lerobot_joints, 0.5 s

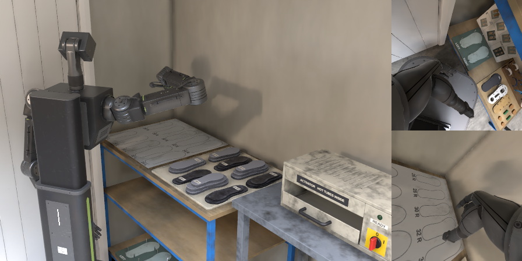R joints 122 66 -113 122 70 -66 51, 505 -256 1072, 6 -9 -99, 99 14 5, 43, tips 12 1 105, 13 77 105, 5 36 62, -8 33 55, -18 33 50. L joints -22 3 -24 56 62 -14 30, 155 11 470, -3 -88 -48, -53 -39 75, 81, tips 13 10 103, 18 -89 104, 3 -90 105, -10 -90 102, -24 -88 86. Torso joints 713. Base. Camera -1619 -1105 1804, 88 30 -36, 32 -95 0
{"right_j1.pos": 122.3, "right_j2.pos": 66.4, "right_j3.pos": -113.0, "right_j4.pos": 122.1, "right_j5.pos": 70.3, "right_j6.pos": -66.2, "right_j7.pos": 50.7, "right_grip.pos": 53, "right_thumb_x.pos": 12.5, "right_thumb_y.pos": 1.4, "right_thumb_z.pos": 104.7, "right_index_x.pos": 12.9, "right_index_y.pos": 77.2, "right_index_z.pos": 105.3, "right_middle_x.pos": 4.7, "right_middle_y.pos": 36.1, "right_middle_z.pos": 62.2, "right_ring_x.pos": -8.3, "right_ring_y.pos": 33.4, "right_ring_z.pos": 55.2, "right_little_x.pos": -18.2, "right_little_y.pos": 32.8, "right_little_z.pos": 50.3, "left_j1.pos": -22.1, "left_j2.pos": 2.5, "left_j3.pos": -23.8, "left_j4.pos": 55.6, "left_j5.pos": 62.0, "left_j6.pos": -14.0, "left_j7.pos": 30.1, "left_grip.pos": 100, "left_thumb_x.pos": 12.7, "left_thumb_y.pos": 10.4, "left_thumb_z.pos": 103.3, "left_index_x.pos": 17.7, "left_index_y.pos": -89.0, "left_index_z.pos": 104.2, "left_middle_x.pos": 3.4, "left_middle_y.pos": -89.5, "left_middle_z.pos": 105.2, "left_ring_x.pos": -10.5, "left_ring_y.pos": -90.1, "left_ring_z.pos": 102.1, "left_little_x.pos": -23.6, "left_little_y.pos": -87.9, "left_little_z.pos": 85.7, "t1.pos": 712.6, "forward.pos": 0.0, "left.pos": 0.0, "turn_left.pos": 0.0}

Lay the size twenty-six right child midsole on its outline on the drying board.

{"right_j1.pos": 122.9, "right_j2.pos": 96.3, "right_j3.pos": -115.2, "right_j4.pos": 127.2, "right_j5.pos": 68.6, "right_j6.pos": -60.4, "right_j7.pos": 11.8, "right_grip.pos": 53, "right_thumb_x.pos": 13.0, "right_thumb_y.pos": 1.4, "right_thumb_z.pos": 104.9, "right_index_x.pos": 13.0, "right_index_y.pos": 77.5, "right_index_z.pos": 105.2, "right_middle_x.pos": 4.7, "right_middle_y.pos": 36.1, "right_middle_z.pos": 63.0, "right_ring_x.pos": -8.3, "right_ring_y.pos": 33.4, "right_ring_z.pos": 55.8, "right_little_x.pos": -18.0, "right_little_y.pos": 32.9, "right_little_z.pos": 50.3, "left_j1.pos": -22.0, "left_j2.pos": 2.6, "left_j3.pos": -23.8, "left_j4.pos": 55.5, "left_j5.pos": 62.3, "left_j6.pos": -13.9, "left_j7.pos": 30.0, "left_grip.pos": 100, "left_thumb_x.pos": 12.6, "left_thumb_y.pos": 10.3, "left_thumb_z.pos": 103.3, "left_index_x.pos": 17.7, "left_index_y.pos": -89.0, "left_index_z.pos": 104.3, "left_middle_x.pos": 3.4, "left_middle_y.pos": -89.5, "left_middle_z.pos": 105.2, "left_ring_x.pos": -10.6, "left_ring_y.pos": -90.1, "left_ring_z.pos": 102.1, "left_little_x.pos": -23.7, "left_little_y.pos": -87.9, "left_little_z.pos": 85.7, "t1.pos": 712.7, "forward.pos": 0.0, "left.pos": 0.0, "turn_left.pos": 0.0}
